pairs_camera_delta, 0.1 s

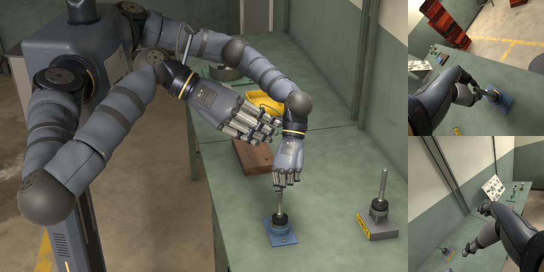R 105 -43 1042, 75 29 59, 46 42 -79, 96, tips 15 -12 123, 21 106 124, 4 106 125, -13 107 122, -28 104 102. L 203 135 1416, 5 84 53, 36 -51 78, 1, tips 16 -36 124, 16 -59 125, 7 -45 63, -10 -42 56, -22 -42 51. Base. Camera 1023, -5 -85 -53

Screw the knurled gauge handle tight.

R: position x=+0 y=+0 z=+0 | L: position x=-1 y=+0 z=+0 rotation rx=+1.3 ry=+21.9 rz=+13.6 grip=-1 thumb thumb_x=+1 thumb_y=-10 thumb_z=-4 index index_x=+2 index_y=+11 index_z=-4 middle middle_x=+0 middle_y=+0 middle_z=+0 ring ring_x=+0 ring_y=+0 ring_z=+0 little little_x=+1 little_y=+0 little_z=+0 | base forward=+0 left=+0 turn_left=+0.0
